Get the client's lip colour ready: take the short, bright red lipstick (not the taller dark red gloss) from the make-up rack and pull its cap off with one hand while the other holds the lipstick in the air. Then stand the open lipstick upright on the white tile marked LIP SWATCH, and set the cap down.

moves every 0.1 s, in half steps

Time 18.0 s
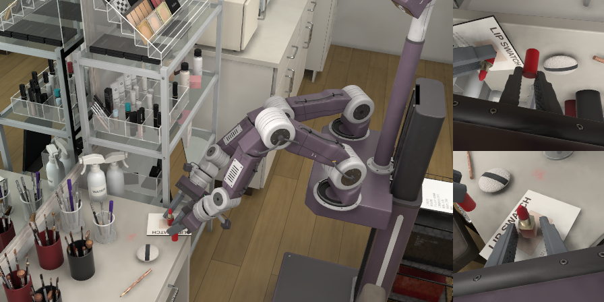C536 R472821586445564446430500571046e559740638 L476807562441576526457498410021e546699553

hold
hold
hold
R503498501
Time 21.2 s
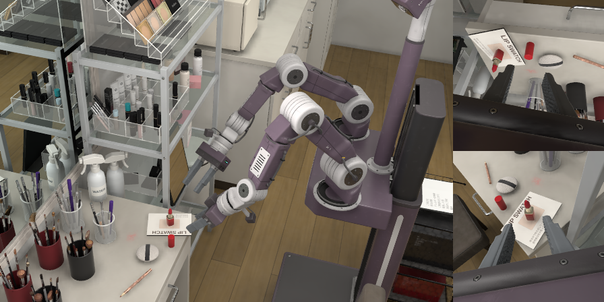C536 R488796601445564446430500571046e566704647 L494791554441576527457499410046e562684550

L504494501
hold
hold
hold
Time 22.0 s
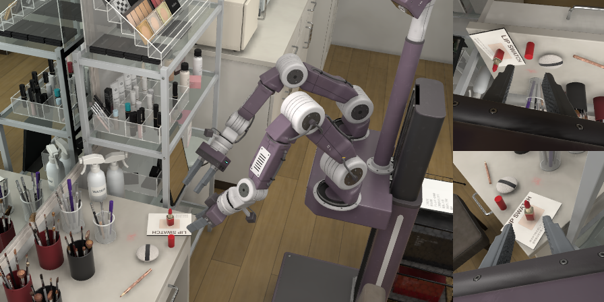C536 R488796601445564446430500571046e567704647 L494791554441576527457499410046e563684550

done
